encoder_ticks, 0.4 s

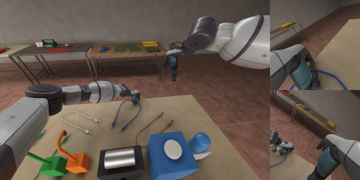R joints 116 67 -97 123 -111 74 -120, 612 -272 1249, 0 0 -100, 100 0 0, 85, tips 21 -14 152, 22 129 153, 9 54 95. L joints 84 20 -107 73 72 -27 37, 759 -105 846, -13 -21 -97, -84 54 0, 13, tips 24 -34 133, 26 -82 135, 9 -54 92. Torso joints 559. Base. Camera 125 -10 1548, 75 -9 -65, -11 -99 0
3373,2813,948,3452,789,2889,678,85,21,-14,152,22,129,153,9,54,95,3008,2270,834,2882,2870,1742,2471,13,24,-34,133,26,-82,135,9,-54,92,559,0,0,2048

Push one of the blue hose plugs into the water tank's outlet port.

3374,2813,948,3452,789,2890,678,86,21,-14,152,22,130,153,9,54,93,3043,2290,838,2892,2934,1726,2421,13,24,-34,133,26,-82,135,9,-54,93,559,0,0,2048
